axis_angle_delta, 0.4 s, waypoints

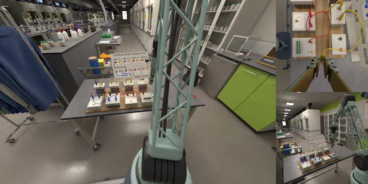R 380 -535 167, 8 4 -100, 57 -82 1, 12. Base. Camera 31 142 645, 46 -62 -63, -80 -60 0

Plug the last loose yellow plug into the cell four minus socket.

position: 4.2 2.2 3.5; rotation: 0.62 -0.77 0.19 29.4; gripper: 0.0
base: 0.0 0.0 0.0
